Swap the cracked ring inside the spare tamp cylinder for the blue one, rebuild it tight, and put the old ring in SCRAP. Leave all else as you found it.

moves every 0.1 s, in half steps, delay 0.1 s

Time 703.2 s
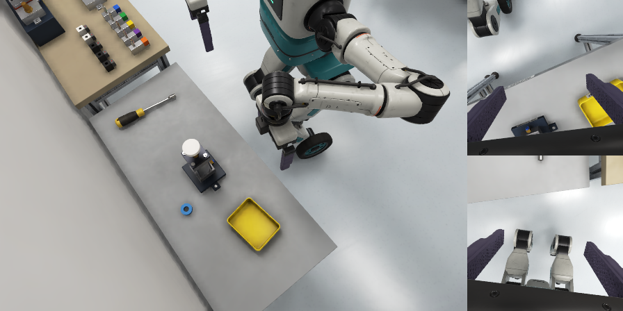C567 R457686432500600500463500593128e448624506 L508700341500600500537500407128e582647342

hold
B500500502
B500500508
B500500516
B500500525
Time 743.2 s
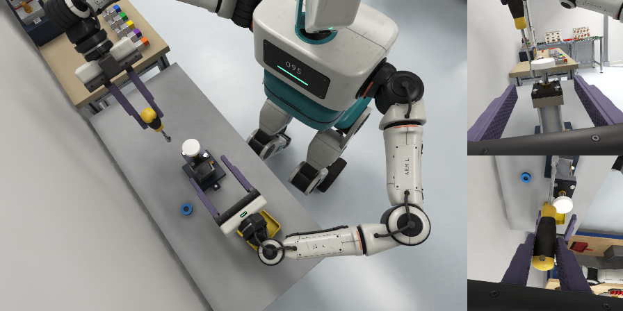C567 R438657340539580454581494559033e422637437 L462694325440500580580500560091e577682283

R476570524544516520500
R474576526546514520500e516482457
R469584529546514520500e514488455
R467588533544514520500e510498457
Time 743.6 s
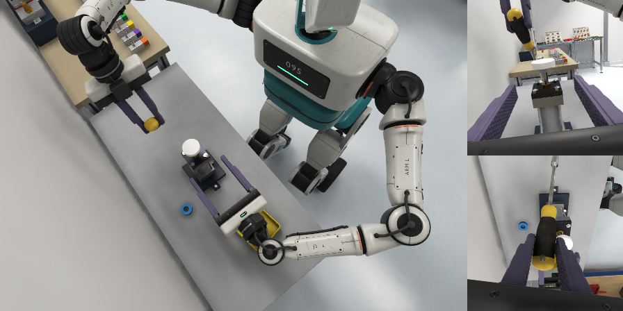C567 R433672345522596481588489546033e425633428 L462694325440500580580500560091e577682283

R462592539545514518500e506508456
R460594543545514518500e504514456
R460594545542514520500
R459594549540512520500 L500500502500500500492
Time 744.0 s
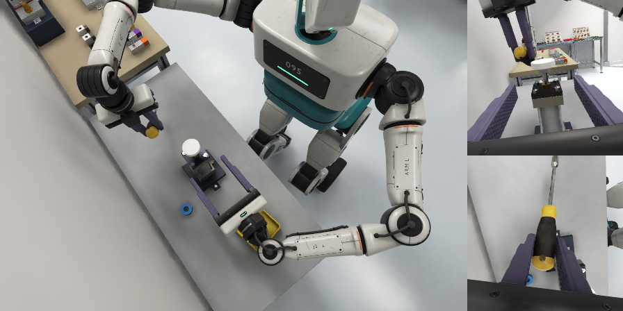C567 R423695355506598517595489531033e427635416 L462694325440500580580500560091e577682283

R457592550539512518500 L493504513500494502500
R457588552537512515500 L484508525500488502482
R457582552533510515500 L479510530500486500500
R459576551531508515500 L477510534500486500484
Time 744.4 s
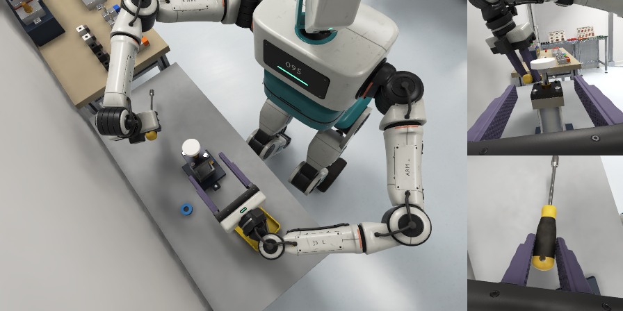C567 R414715366496589545598494519033e426644409 L460695328435500576576500565074e578684283

R466566545525508512500 L475510534500488500500
R475556536519506508500 L473506534500490500500
R484544523512504505500e502522482 L471502534
R491532511506502503500 L469500531
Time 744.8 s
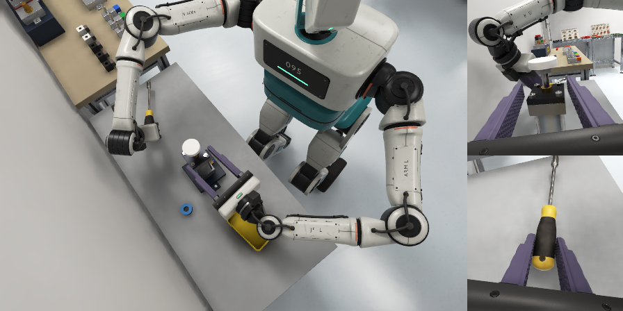C567 R407729375493580560599499513033e426652404 L454697336429500571571500571069e576687284

R496526504502500502500 L471500528
R500524502502500502521 L478500524
R502514500 L487500513
hold
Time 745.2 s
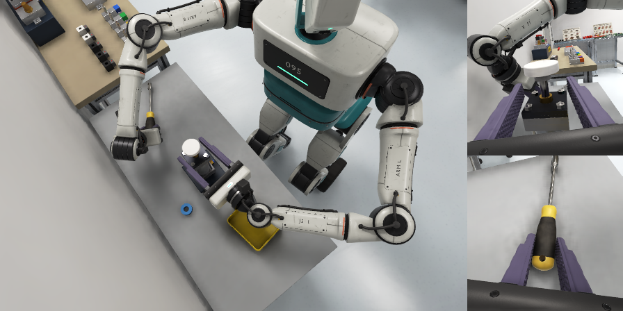C567 R406735376492578561599500513035e426654403 L449697342429500571571500571069e571688285

R500500500 L500500500
hold
hold
hold
R501484494
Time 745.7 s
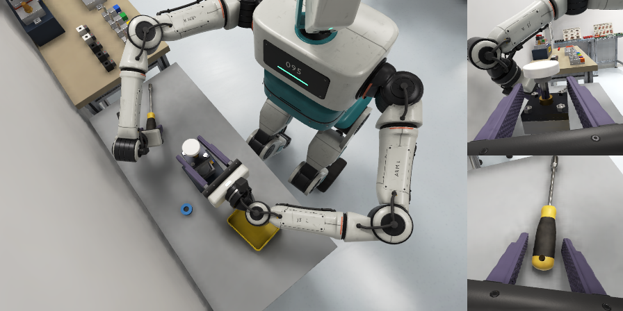C567 R406735376492578562599500513054e426654403 L448697342429500571571500571069e571688285

R501466488
R501456484
R503454484500498498500
R505452484498492496500
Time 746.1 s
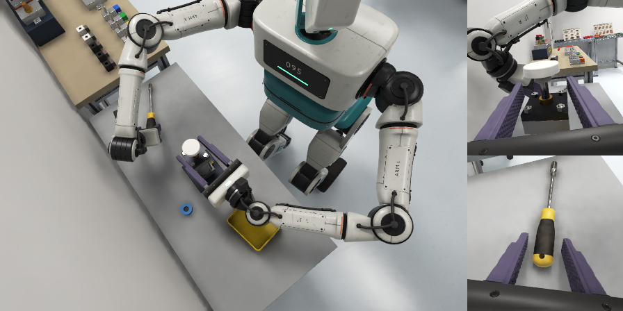C567 R406729374492579561599500513054e427652402 L448697342429500571571500571069e571688285

R505452488497484494500
R507458495495470488500
R510464499493458483500
R512466499494454481500
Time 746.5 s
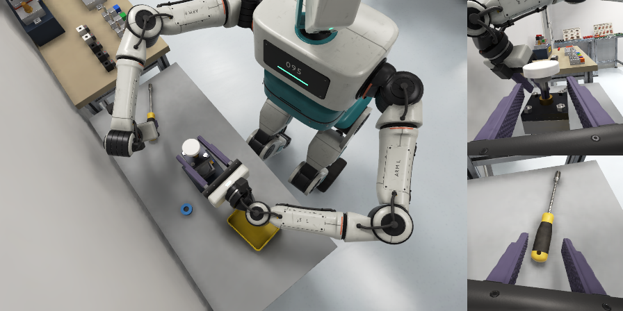C567 R408719371488581558596495526054e427646404 L448697342429500571571500571069e571688285

R512466499494454481500
R512468499494454481500
R514470499492454481500
R516472499492454481500e496476542
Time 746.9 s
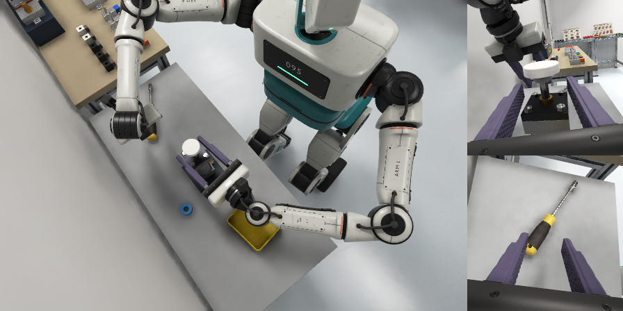C567 R410711371481586548580485559054e426640412 L448697342429500571571500571069e571688285

R516472499494454481500
R516470499494454481500
R516472497494454481500
R518474498493454483500
